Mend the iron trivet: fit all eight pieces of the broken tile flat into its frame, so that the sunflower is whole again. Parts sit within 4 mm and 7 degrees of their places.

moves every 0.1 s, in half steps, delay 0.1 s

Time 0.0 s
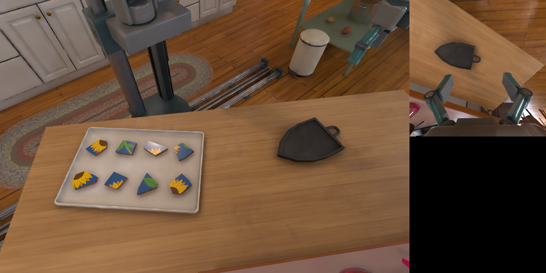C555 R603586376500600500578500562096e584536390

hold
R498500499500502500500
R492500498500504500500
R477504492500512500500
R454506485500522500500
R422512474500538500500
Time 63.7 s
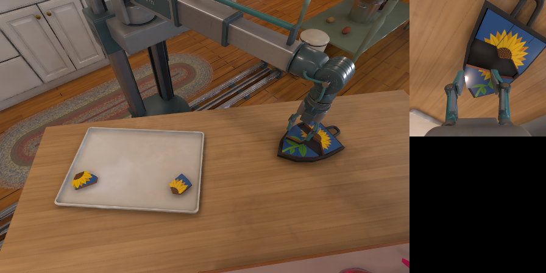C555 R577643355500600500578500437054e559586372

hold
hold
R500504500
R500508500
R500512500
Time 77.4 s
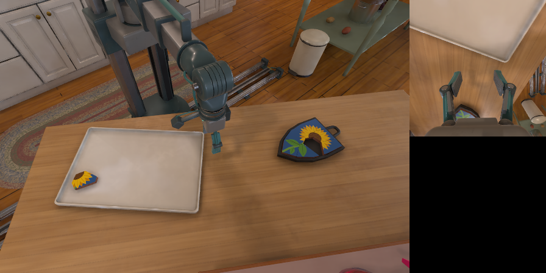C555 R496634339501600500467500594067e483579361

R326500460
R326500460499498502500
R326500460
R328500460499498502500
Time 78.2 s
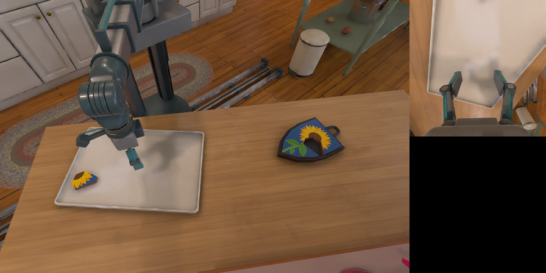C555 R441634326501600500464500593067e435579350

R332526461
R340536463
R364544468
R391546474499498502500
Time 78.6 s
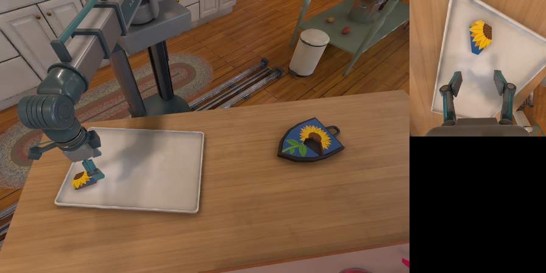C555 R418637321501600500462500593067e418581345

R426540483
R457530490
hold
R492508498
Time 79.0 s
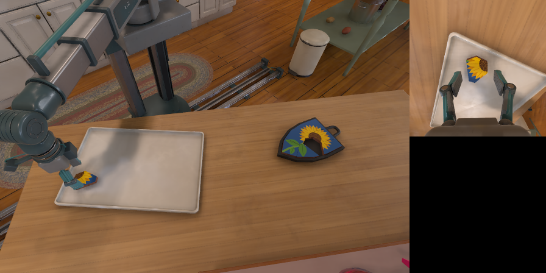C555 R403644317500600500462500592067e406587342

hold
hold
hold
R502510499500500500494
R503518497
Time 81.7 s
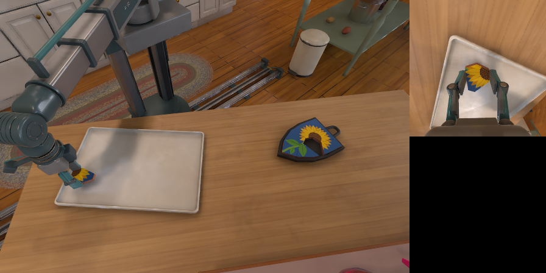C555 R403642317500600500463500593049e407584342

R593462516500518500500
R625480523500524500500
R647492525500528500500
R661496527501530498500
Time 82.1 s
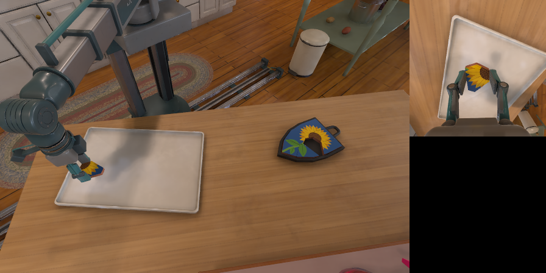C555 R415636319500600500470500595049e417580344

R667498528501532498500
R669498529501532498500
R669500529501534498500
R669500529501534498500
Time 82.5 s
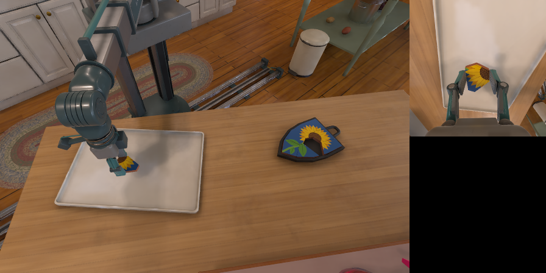C555 R441636323500600500487500599049e439580348

R669500529501532498500
R669500529500532500500
R669500529500532500500
R669500529500532500500
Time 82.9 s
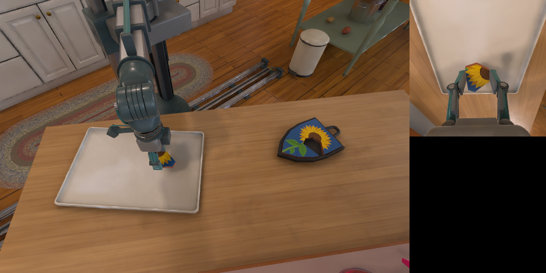C555 R472636328499600500507500600049e468580352

R669500529501532498500
R669500529501532498500
R670500529501534498500
R670498529501534498500
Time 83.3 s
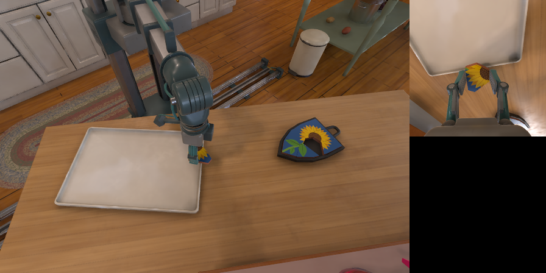C555 R495636332499600500523500597049e486580355

R670498529501534498500
R669498529500532500500
R669500529500532500500
R669500529500532500500
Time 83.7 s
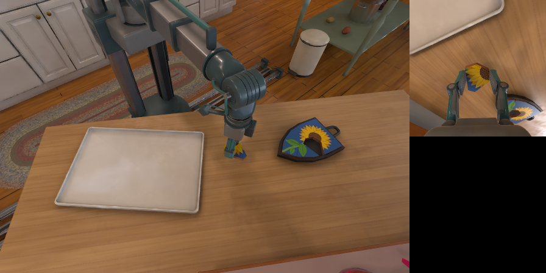C555 R526635337499600500543500590049e516580358

R669500529501532498500
R669502529501532498500
R669506529501532498500
R667514528500532500500
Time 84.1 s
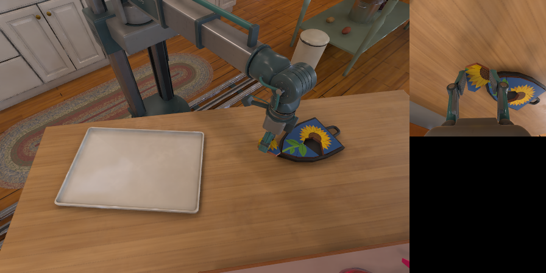C555 R549636341499600500556500583049e534580360

R662522529500532500500
R646528527498528499500
R623532522499524498500
R589530515501518498500
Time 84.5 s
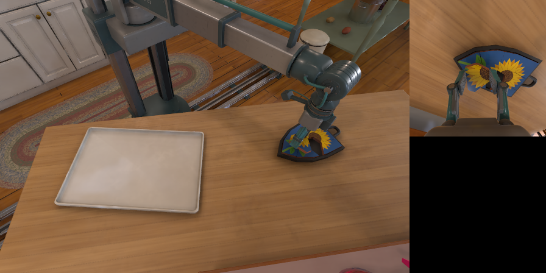C555 R575638345499600500570500571049e558582363

R556524509
R528514504
hold
R504502501
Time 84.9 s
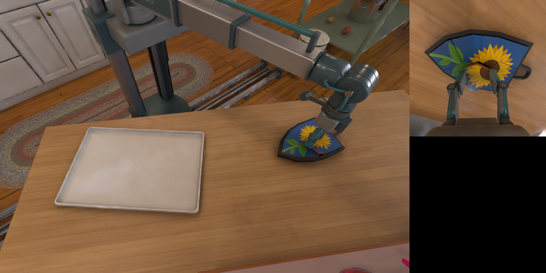C555 R587643347500600501575500566049e569586364

hold
hold
R500502500
R500506500
R500510500
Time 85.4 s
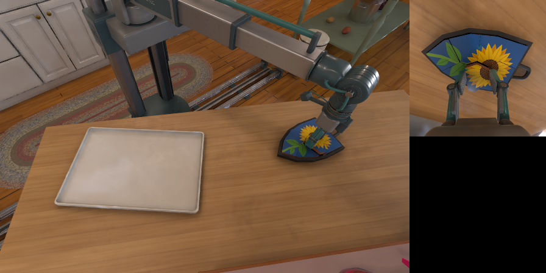C555 R588643347500600501575500566049e569587364

R500512500
R500512500
R500512500
R500512500
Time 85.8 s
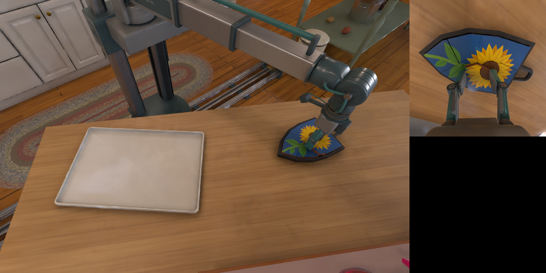C555 R588645347500600501575500566049e569588364

R500510500
hold
hold
R500502500500500500510
R500502500500500500507
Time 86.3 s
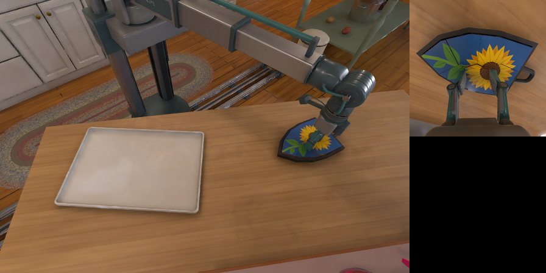C555 R588646347500600500575500566049e569589364

hold
hold
hold
hold
R500490500500500500540
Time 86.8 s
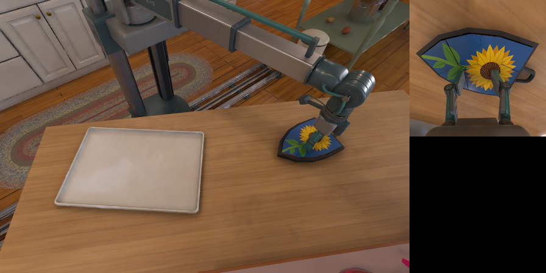C555 R588647347500600500575500566056e569590364

R499476502
R499450504
R494426507
R485402517
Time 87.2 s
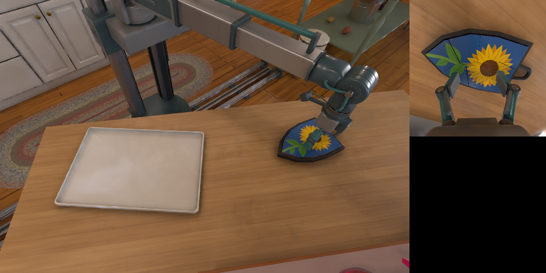C555 R587641348500600500575500566089e569584365

R473386528
R461380543
R452380553
R446384558
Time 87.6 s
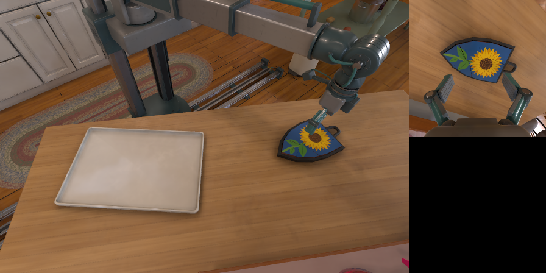C555 R583624352500600500575500566096e566572368

R446390558
R453404549
R462424539
R477452523
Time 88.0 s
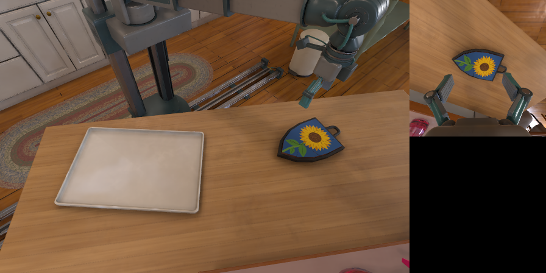C555 R574606362500600500575500566096e556554378

hold
R497492503
hold
hold
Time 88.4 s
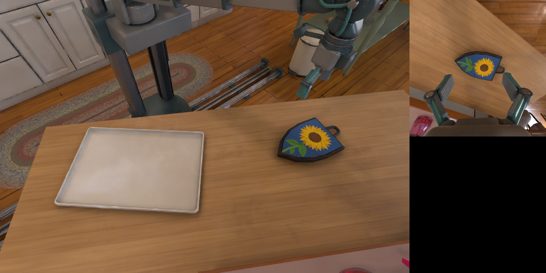C555 R573603363500600500575500566096e555551379

hold
hold
hold
hold
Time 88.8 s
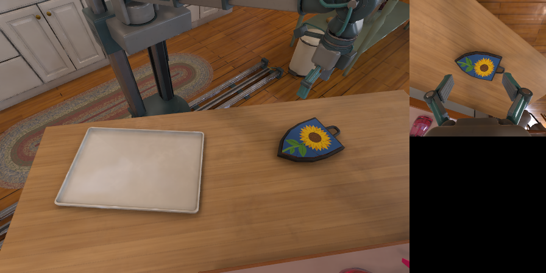C555 R573603363500600500575500566096e555551379

hold
hold
hold
hold
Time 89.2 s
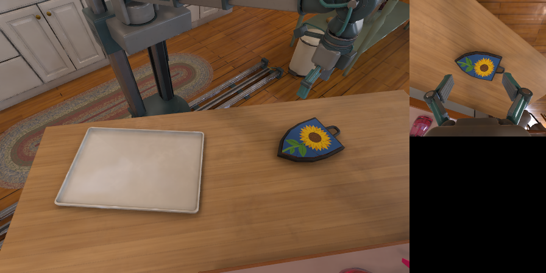C555 R573603363500600500575500566096e555551379

done
